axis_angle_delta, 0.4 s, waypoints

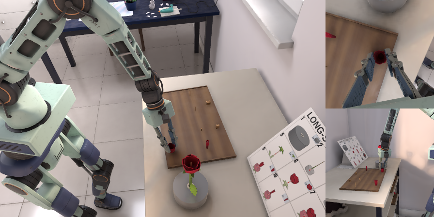R 487 95 854, 27 -22 -94, -62 -79 1, 27. Base. Camera 624 -424 1629, -19 66 -73, 98 20 -8

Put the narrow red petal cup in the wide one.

position: 3.6 -6.4 11.8; rotation: 0.18 0.01 -0.98 3.2; gripper: 2.3
base: 0.0 0.0 0.0
